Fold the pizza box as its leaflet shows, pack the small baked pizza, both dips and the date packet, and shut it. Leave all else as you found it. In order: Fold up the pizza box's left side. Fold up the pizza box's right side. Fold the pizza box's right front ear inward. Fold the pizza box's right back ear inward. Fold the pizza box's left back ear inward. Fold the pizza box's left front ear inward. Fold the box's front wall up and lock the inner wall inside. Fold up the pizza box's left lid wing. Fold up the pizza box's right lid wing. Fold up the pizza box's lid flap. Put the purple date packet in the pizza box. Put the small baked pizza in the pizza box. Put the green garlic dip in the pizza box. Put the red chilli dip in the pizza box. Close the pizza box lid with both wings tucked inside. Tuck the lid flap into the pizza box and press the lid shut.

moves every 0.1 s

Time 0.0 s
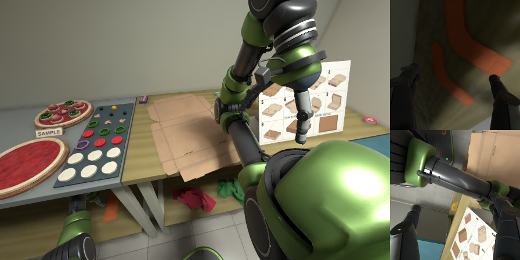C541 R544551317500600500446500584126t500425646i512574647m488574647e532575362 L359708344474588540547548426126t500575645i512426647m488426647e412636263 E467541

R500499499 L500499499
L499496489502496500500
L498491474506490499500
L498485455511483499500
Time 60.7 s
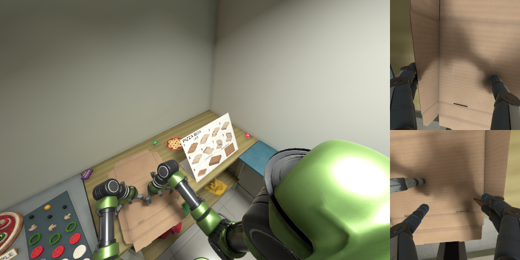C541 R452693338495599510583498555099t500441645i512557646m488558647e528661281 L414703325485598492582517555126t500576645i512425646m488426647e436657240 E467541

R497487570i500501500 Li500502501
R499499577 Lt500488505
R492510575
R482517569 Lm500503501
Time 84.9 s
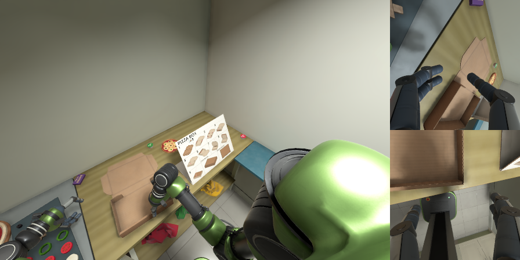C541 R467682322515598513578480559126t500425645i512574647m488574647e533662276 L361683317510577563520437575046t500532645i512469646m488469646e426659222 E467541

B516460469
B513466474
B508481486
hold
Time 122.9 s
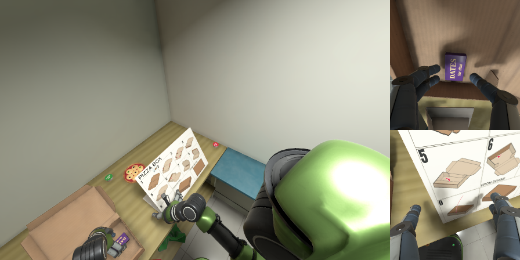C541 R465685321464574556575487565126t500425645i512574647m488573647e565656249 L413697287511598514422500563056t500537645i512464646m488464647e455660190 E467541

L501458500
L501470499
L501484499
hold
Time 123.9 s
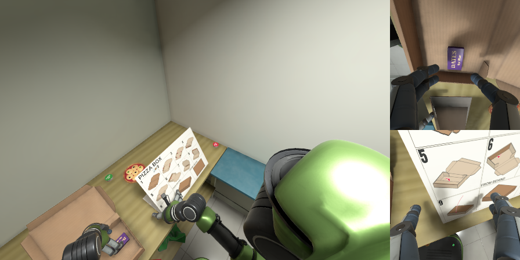C541 R465685321464574556575487565126t500425645i512574647m488573647e565656248 L413687287511598514422500563067t500543646i512459648m488459647e453661193 E467541

Lt500554485i500446486m500447487
Lt500545480i500453481m500457483
Lt500527484i500470484m500473485
Li500486490m500486490
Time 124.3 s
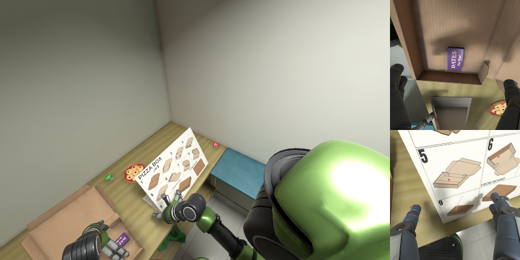C541 R465685321464574556575487565126t500425645i512574647m488573647e565656249 L413687286511598514422500563126t500599630i512403633m488404634e453661193 E467541

Lt500504497i500495496
hold
R501499499 L499497508500501500500t500491506i500506503m500506503
R502498498 L497492524500503502500t500489508m500506504
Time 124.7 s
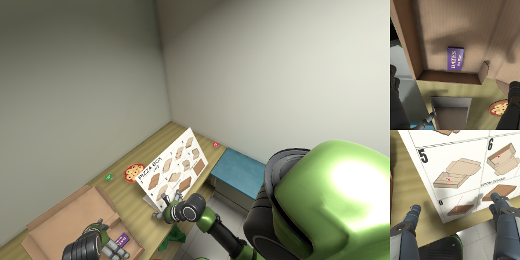C541 R465685321464574556575487565126t500425645i512574647m488573647e565656249 L413687287511598514422500563126t500601628i512400630m488401630e453661194 E467541

R502497497 L493486542499504504500t500495503i500506503m500506503
R503496497500500499500 L491481556499505506500t500496502i500504503m500505503
R503496497 L488478565499505506500t500500499i500501501m500502501
R504496497499500499500 L486479568499504506500t500496503i500505503m500504503
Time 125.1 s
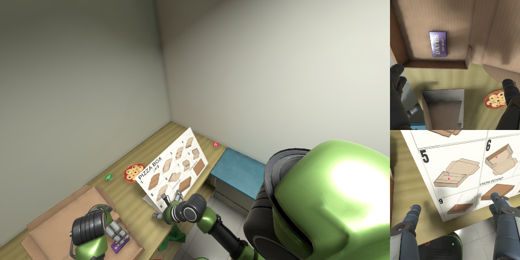C541 R466683321465575556575486565126t500425645i512574647m488573647e566656248 L410682304506599512426496567126t500593633i512407635m488407634e446662211 E467541

R504496497 L482482568499502506500t500498501i500501500m500501501
R504496496499500499500 L479486568498500505500t500496503i500502501m500503502
R504495496 L476491568497499503500t500501500i500499500m500501500
R504495496 L474495568496500502500t500501500
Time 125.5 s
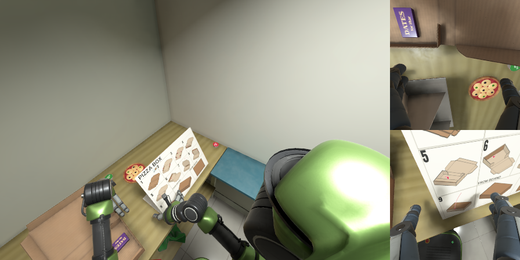C541 R467682319466576556575486565126t500425645i512574647m488573647e566656248 L403677327501600509427495568126t500591635i512409636m488410636e438658235 E467541

R504495496500500499500 L474499568495500501500m500499499
R504496496 L474501568495501501500
R503496496 L476502564495501501500m500499500
R503496496 L480501554
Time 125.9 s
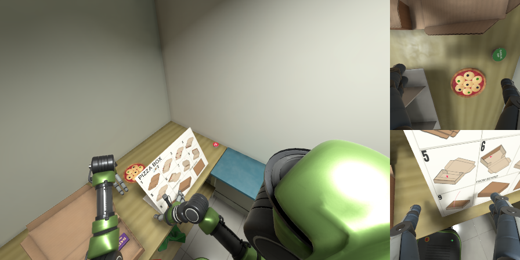C541 R469681318466576556575486565126t500425645i512574647m488573647e567655247 L394677351500600502428499569126t500592635i512409636m488409635e431646258 E467541

L485501538498500501500
R501498497500500499500 L492500520
hold
hold
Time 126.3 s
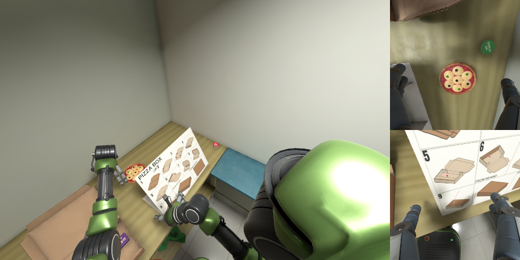C541 R469680317467576555575485565126t500425645i512574647m488573647e568655247 L390678360499600499428500569126t500592635i512409636m488409636e428639267 E467541

R500499499
hold
L500500499
R500505499e499505500 L500504499e499504500
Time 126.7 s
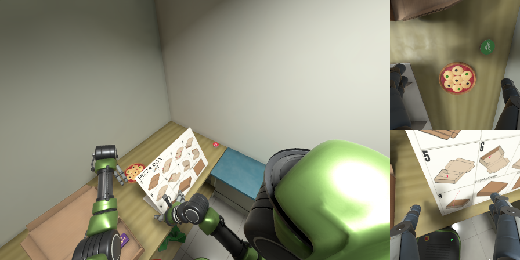C541 R469680318467576555575485565126t500425645i512574647m488573647e568655247 L390678361499600500428499569126t500592635i512409636m488409636e428639268 E467541

R500513499e499513500 L500512499e499512500
R501522499e499521500 L500522499e500520500
R500528499e500525499 L500529499e500525500
R500529499e500526499 L500529499e500526500
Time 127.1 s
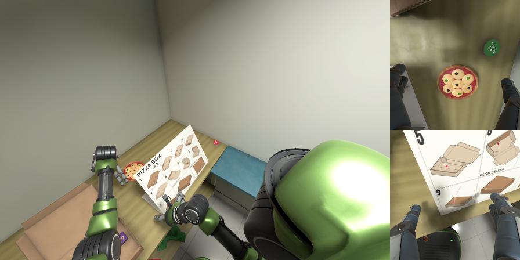C541 R469682318467576555575485565126t500425645i512574647m488573647e568654247 L390679361499600500428500569126t500592635i512409636m488409636e428638267 E467541

R500528499e500526500 L500528499e500526500
R500525499e499526500 L501524499e500526500
R500518499e498527501 L501518499e499524501
hold
